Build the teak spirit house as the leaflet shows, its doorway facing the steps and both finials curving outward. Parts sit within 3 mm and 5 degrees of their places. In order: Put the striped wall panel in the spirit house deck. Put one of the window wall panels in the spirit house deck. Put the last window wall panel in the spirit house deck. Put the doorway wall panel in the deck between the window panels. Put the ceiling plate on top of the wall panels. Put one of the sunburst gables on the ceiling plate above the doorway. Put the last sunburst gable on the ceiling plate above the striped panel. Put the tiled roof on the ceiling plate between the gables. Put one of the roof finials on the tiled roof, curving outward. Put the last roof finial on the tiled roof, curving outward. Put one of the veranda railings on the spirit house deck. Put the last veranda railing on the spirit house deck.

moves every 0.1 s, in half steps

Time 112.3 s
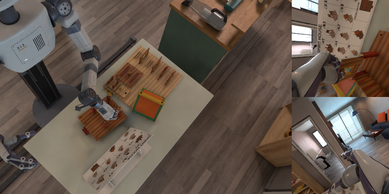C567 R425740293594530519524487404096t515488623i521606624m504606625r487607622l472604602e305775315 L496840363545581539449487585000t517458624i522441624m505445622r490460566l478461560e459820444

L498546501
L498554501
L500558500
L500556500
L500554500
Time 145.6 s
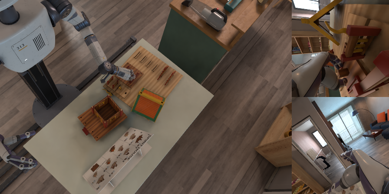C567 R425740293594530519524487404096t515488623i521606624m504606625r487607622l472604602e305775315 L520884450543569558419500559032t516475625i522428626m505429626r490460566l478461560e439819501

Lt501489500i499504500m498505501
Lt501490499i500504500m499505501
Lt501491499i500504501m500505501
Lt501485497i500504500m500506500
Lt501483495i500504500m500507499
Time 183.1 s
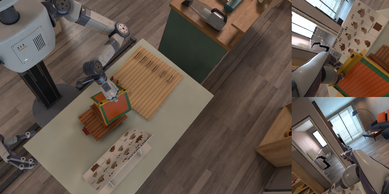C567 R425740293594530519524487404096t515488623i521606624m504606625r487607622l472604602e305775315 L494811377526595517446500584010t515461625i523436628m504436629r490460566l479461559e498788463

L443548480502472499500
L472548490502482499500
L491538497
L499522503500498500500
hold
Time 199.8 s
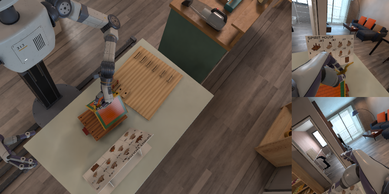C567 R425740293594530519524487404096t515488623i521606624m504606625r487607622l472604602e305775315 L474820363443569455435496576000t515465624i516444625m506456567r491460559l480462554e485801486

hold
hold
Lt503481493i503519492
Lt501491497i501509497
Lt500501500i501500500
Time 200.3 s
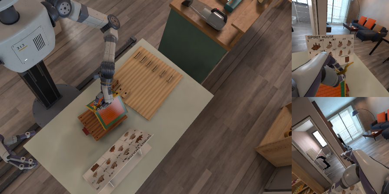C567 R425740293594530519524487404096t515488623i521606624m504606625r487607622l472604602e305775315 L474821363443569455435496576000t515465624i516444626m506456567r491460559l480462554e485801486

Lt500502500i500498500
Lt500504500i500496500
Lt500507500i499491500m500500502r500500502l500500501
Lt500507500m500501503l500500502
Lt500503500m500502504r499499504l500499504
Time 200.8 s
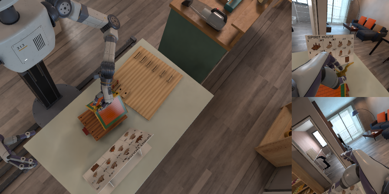C567 R425740293594530519524487404096t515488623i521606624m504606625r487607622l472604602e305775315 L474821363443569455435496576012t515472624i516435626m506456569r491460560l479462555e485801486

Lm500501504r499499504
Lm500500502l500499503
Lm500499502r500500502
Lr500500502
Lm500499502
L506494505
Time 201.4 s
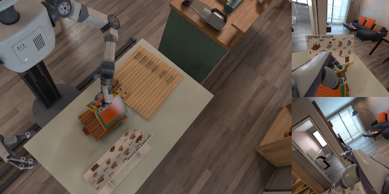C567 R425740293594530519524487404096t515488623i521606624m504606625r487607622l472604602e305775315 L474821363443569455435496576013t515473624i515433626m506457573r490459566l479461559e485801486

L514482510
L526466521500496500500
L537454530500490500500
L547446542502482499500
L551444549503472497500
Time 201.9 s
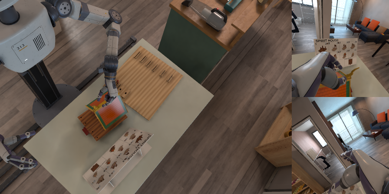C567 R425740293594530519524487404096t515488623i521606624m504606625r487607622l472604602e305775315 L482812369447570452430495571013t515473624i515433626m506456574r490459566l479461560e487795492

L552458557503466497500
L549486562503464497500
L546516567503464497500
L545536570504462499500
L542550573504462499500
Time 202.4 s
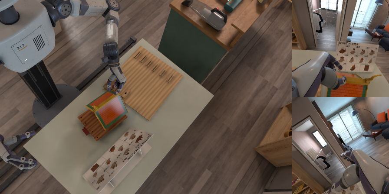C567 R425740293594530519524487404096t515488623i521606624m504606625r487607622l472604602e305775315 L494809384464572441412496548013t515473624i515433626m506456574r490459566l479461559e483789508

L540560573504464499500e458488559
L541564575506464498500e456492552
L540564573505462496500e451502543
L541564575505462496500e446510536
L540564573506462498500
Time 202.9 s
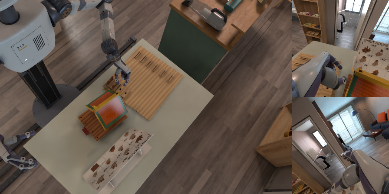C567 R425740293594530519524487404096t515488623i521606624m504606625r487607622l472604602e305775315 L507826405489575435401497512013t515473624i515433626m506456574r490459566l479461560e470788521

L542566575506462500500
L540566573504462499500
L540566573504462499500
L540564573506462500500e448532502
L542564573506462500500e456530495
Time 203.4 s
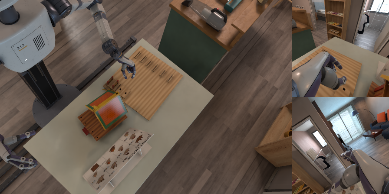C567 R425740293594530519524487404096t515488623i521606624m504606625r487607622l472604602e305775315 L519843425511578438402497478013t515473624i515433626m506456574r490459566l479461560e455795525

L541564571506464500500e457532490
L541564571504462501500e457536484
L541564571504462501500e464536480
L542564573504462501500
L542564573505462503500
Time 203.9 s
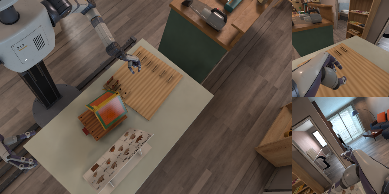C567 R425740293594530519524487404096t515488623i521606624m504606625r487607622l472604602e305775315 L531860444530580448415498447013t515473624i515433626m506456574r490459566l479461560e446804520

L541564571505462503500
L543564570506462500500e492534463
L540562567506466500500
L535556558504470501500
L528548542503476501500
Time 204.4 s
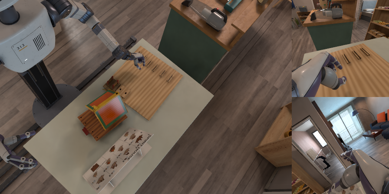C567 R425740293594530519524487404096t515488623i521606624m504606625r487607622l472604602e305775315 L542876463543582463435499424013t515473624i515433626m506456574r490459566l479461560e443812511

L519536521503486501500
L511522507503494501500
L503510501
L500502500
hold
hold
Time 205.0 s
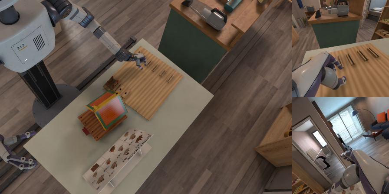C567 R425740293594530519524487404096t515488623i521606624m504606625r487607622l472604602e305775315 L544882466545583467441500419013t515473624i515433626m506456574r490459566l479461560e444815507

L502508499
L505520496
L507528496499500498500e509508482
L510530497
L511524503
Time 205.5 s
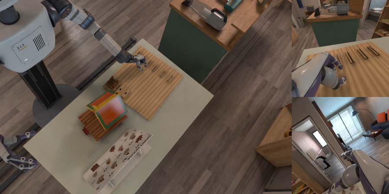C567 R425740293594530519524487404096t515488623i521606624m504606625r487607622l472604602e305775315 L546887465545583467441500419013t515473624i515433626m506456574r490459566l479461560e446816504

L514514512
L515500522
L517494528i499497500
L508482525i498493501
L497466518i498489502
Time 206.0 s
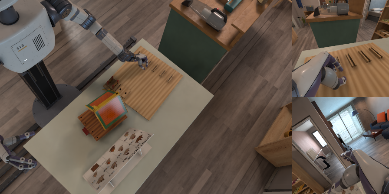C567 R425740292594530519524487404096t515488623i521606624m504606625r487607622l472604602e305775315 L549886469545583467441500419010t515473624i516439624m506456574r490459566l479461560e447815505

L488458510e494482533
L487460504i500499500e494482529
L490472501i500502500e495488518
L496486499
hold
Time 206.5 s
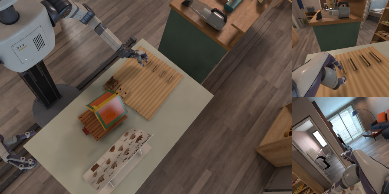C567 R425740293594530519524487404096t515488623i521606624m504606625r487607622l472604602e305775315 L546878470545583467441500419013t515473624i515433626m507456574r490459566l479461560e446812511

hold
hold
hold
L502502499505498496500
L504504499510498493500
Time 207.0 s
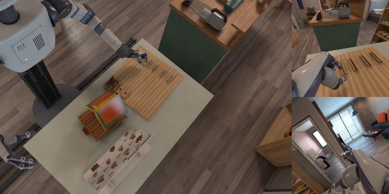C567 R425740293594530519524487404096t515488623i521606624m504606625r487607622l472604602e305775315 L547878471546583468441502419013t515473624i515434626m507456574r490459566l479461560e445812510

L504506499513500489500
L506506500517500488500
L506508500521500487500
L506508498520500485500
L504508501519500486500
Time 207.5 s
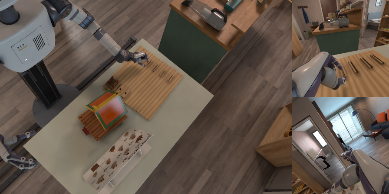C567 R425740293594530519524487404096t515488623i521606624m504606625r487607622l472604602e305775315 L549880471555581481442521421013t515473624i515434626m507456574r490459566l479461560e444816504

L506508500519500486500e506512479
L506508500519500486500e508510479
L506510500520500485500e509510474
L506512500519500486500
L506518500517500488500
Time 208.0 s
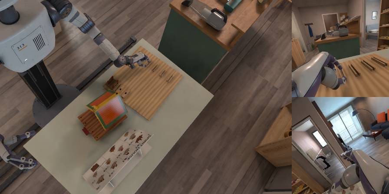C567 R425740293594530519524487404096t515488623i521606624m504606625r487607622l472604602e305775315 L551882472565575495446541427013t515473624i515434626m507456574r490459566l479461560e446819498

L507524502510500493500
L505528503505500496500
L501518502
L500506500
hold
hold
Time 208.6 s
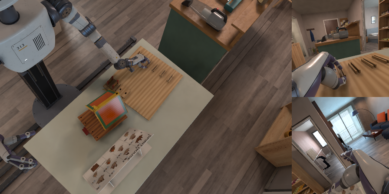C567 R425740293594530519524487404096t515488623i521606624m504606625r487607622l472604602e305775315 L552887472568573499448547429012t515472624i515434626m507456574r490459566l479461560e448820493

L501500502
L504500505
L505500509
L507500510t500501501
L507502510
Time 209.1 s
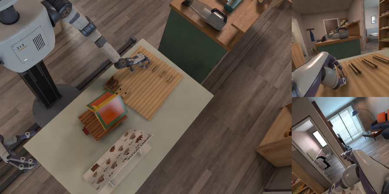C567 R425740293594530519524487404096t515488623i521606624m504606625r487607622l472604602e305775315 L553886473568573498448547429015t516475625i515434626m507456574r490459566l479461560e448820494

L508502512
L511504513
L513506515t499496499
L514506517t498494499
L516508518t498492499
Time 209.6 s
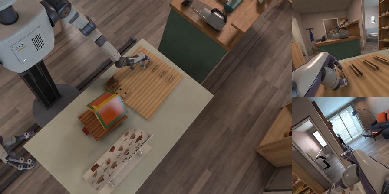C567 R424740292594530519524487404096t515488623i521606624m504606625r487607622l472604602e305775315 L554886475568573497447546429019t517479625i515434626m507456574r490459566l479461560e449819495

L516508518t497490498
Lt496490498
Lt495491498
hold
Lt495491498
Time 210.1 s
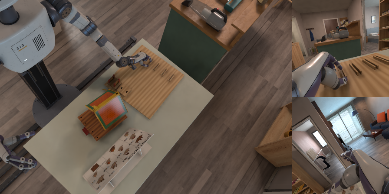C567 R425740293594530519524487404096t515488623i521606624m504606625r487607622l472604602e305775315 L555887476568573498448547429015t517475625i515434626m507456574r490459566l479461560e450819495

L505502509t495491498
L506502513t495491498
L507502517
L506500513t495490498
L502496506
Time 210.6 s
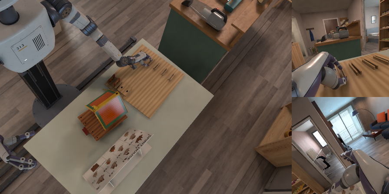C567 R425740293594530519524487404096t515488623i521606624m504606625r487607622l472604602e305775315 L556886477568573498448547429013t515473625i515434626m507456574r490459566l479461560e450819495

L495484497t495490498
L491470492
L491464492t498493498
L494468494t501500500
L497484497t503506501
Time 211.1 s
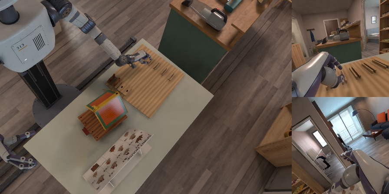C567 R425740293594530519524486404096t515488623i521606624m504606625r487607622l472604602e305775315 L554879475568573499448547429006t512466623i515434626m507456574r490459566l479461560e447818498

Lt504507502
Lt503506501
hold
L499496498
L499482498
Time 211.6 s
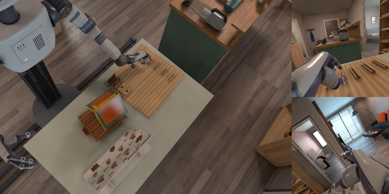C567 R425740293594530519524487404096t515488623i521606624m504606625r487607622l472604602e305775315 L554879475568573499448547429013t515473624i515434626m507456574r490459566l479461560e447818498

L497468497
L479464486496502501500e485492526
L459466469493504504500e473494527
L436478451492506507500e460500521
L422488439490506507500e453504511
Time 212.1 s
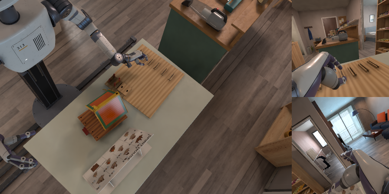C567 R425740293594530519524486404096t515488623i521606624m504606625r487607622l472604602e305775315 L544871467565575493444542428013t515473624i515434626m507456574r490459566l479461560e441817504

L414498433488508508500e451506505
L414500433487508506500e450506501
L414500433486508509500e451506499
L416498432486508509500e455504495
L416500434488508508500e456504493
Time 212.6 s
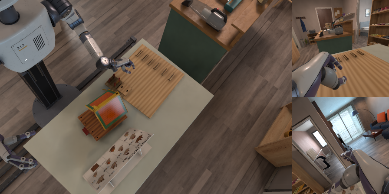C567 R425740293594530519524487404096t515488623i521606624m504606625r487607622l472604602e305775315 L521871449559578479437529428013t515473624i515434626m507456574r490459566l479461560e429819504

L414500433488508508500e455506491
L416500432488510508500e457506489
L418498434488510510500e458504486
L416500434488508510500e457504484
L414502435488508510500e459504482
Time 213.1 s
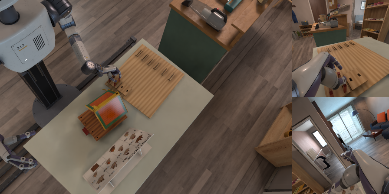C567 R425740293594530519524487404096t515488623i521606624m504606625r487607622l472604602e305775315 L498871431550580467429516431013t515473624i515434626m507456574r490459566l479461560e417820500

L416510434487510511500e460504481
L424522440487510511500e469502482
L451548459488508510500e488504487
L476570478490508509500e503504491
L498562488494506506500e512506490
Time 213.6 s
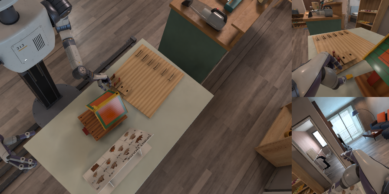C567 R425740293594530519524487404096t515488623i521606624m504606625r487607622l472604602e305775315 L484882419540580456424503436013t515473624i515434626m507456574r490459566l479461560e411821496

L506540492497502503500e512506490
L507520496
hold
L500500500
hold
L500502500
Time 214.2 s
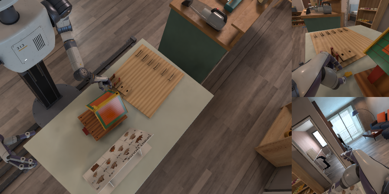C567 R425740293594530519524487404096t515488623i521606624m504606625r487607622l472604602e305775315 L485885418540580455423502436013t515473624i515434626m507456574r490459566l479461560e413822495

L501504497
L505508494
L505508494
L505510494499502498500
L503510495e514502498
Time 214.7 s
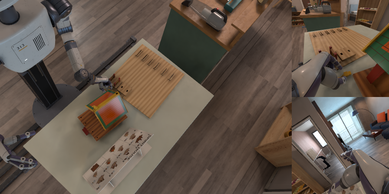C567 R425740293594530519524487404096t515488623i521606624m504606625r487607622l472604602e305775315 L486887417540580455423502436013t515473624i515434626m507456574r490459566l479461560e414823493

L503510495502500499500e520504498
L505508494e520504496
L505510494e518504496
L505510494e516502497
L505510494
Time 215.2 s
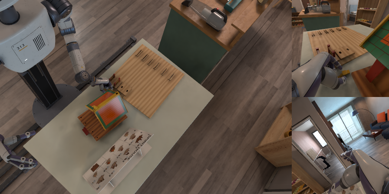C567 R425740293594530519524487404096t515488623i521606624m504606625r487607622l472604602e305775315 L487890416540580455423503436013t515473624i515434626m507456574r490459566l479461560e418824492

L505508494
L503506497
hold
hold
Lt499497500i500503500
Lt499495500i500506500
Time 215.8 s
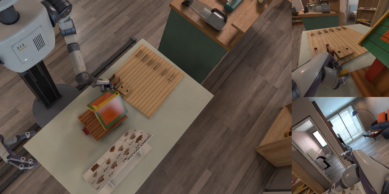C567 R425740293594530519524487404096t515488623i521606624m504606625r487607622l472604602e305775315 L487891415540580455423503436012t516473624i515434626m507456574r490459566l479461560e419824491

hold
Lt499495500i501506500
Lt499496500i501506500
Lt499500500i500503500
Lt500492498i501509497m500500499r500500499l500500499
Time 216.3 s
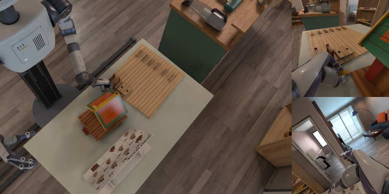C567 R425740293594530519524487404096t515488623i521606624m504606625r487607622l472604602e305775315 L487891415540580455423503436005t516469625i516440626m506456574r490459566l479461560e419824491

Lt501484495i503515494m500500497r500500497l500500497
Lt501479492i503519492l501500497
Li503516493m500500497r500500497
Lt500485496i502512496m500500497r500500497l501499498
Lt500490497i502509497m500500497l501500498
